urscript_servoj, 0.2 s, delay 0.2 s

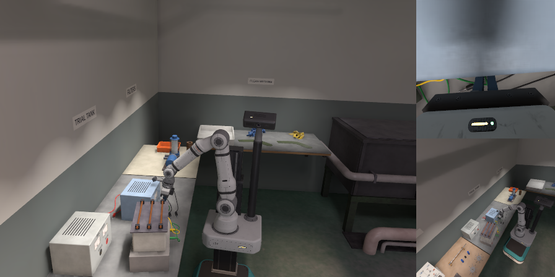R joints 92 3 131 2 35 -8, 47 -391 52, 1 -18 -98, -100 -6 0, 7. Torso joints 338. Base. Camera 1695 119 1048, -94 -14 -31, -16 99 4
servoj([1.6140, 0.0593, 2.2921, 0.0340, 0.6096, -0.1331])
rq_move(239)
set_torso([0.338])
set_base([0.000, 0.000, 0.0000])

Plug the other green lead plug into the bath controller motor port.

servoj([1.6146, 0.0538, 2.2975, 0.0348, 0.6051, -0.1342])
rq_move(204)
set_base([0.000, 0.000, 0.0004])
